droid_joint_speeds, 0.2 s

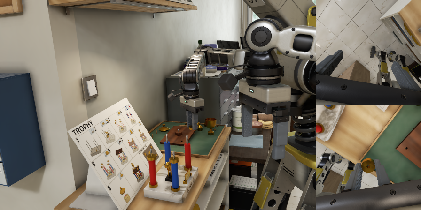R joints 98 69 -108 133 85 -81 48, 316 -246 143, 0 0 -100, 28 -96 0, 29. L joints 139 77 -119 117 -72 102 -140, 342 344 305, 0 0 -100, 0 -100 0, 110. Torso joints 437. Base. Camera 629 843 535, -15 -96 -25, -98 17 -6

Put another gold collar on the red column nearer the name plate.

[0.04, -0.91, 0.29, -0.33, 0.33, -0.12, 0.54, 0.81, 0.00, 0.00, 0.00, 0.00, 0.00, 0.00, 0.00, 0.00, 0.000, 0.000, 0.000, 0.00]
